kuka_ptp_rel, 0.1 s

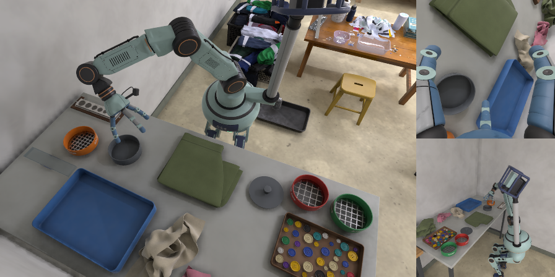R joints 57 24 76 43 97 -63, 386 -301 185, 27 59 -76, 96 -9 27, 142, tips 0 -86 145, 73 42 145, -73 42 145. Torso joints 104. Base. Camera 901 114 968, -56 -14 -82, -23 97 0

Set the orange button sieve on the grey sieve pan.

PTP_REL {A1 0.34, A2 0.76, A3 -1.80, A4 -2.22, A5 -2.28, A6 -0.83}
